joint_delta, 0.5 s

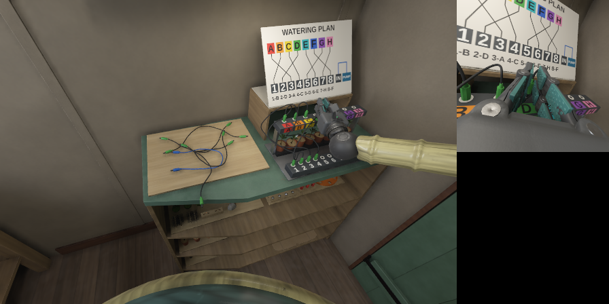R joints 102 53 61 115 -18 54 116, 883 -204 1092, 98 18 0, 18 -98 0, 10. Torso joints 667. Base. Camera 130 15 1519, 70 14 -70, 20 -98 0

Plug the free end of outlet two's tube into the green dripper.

R489474505489499517505490 B500500500
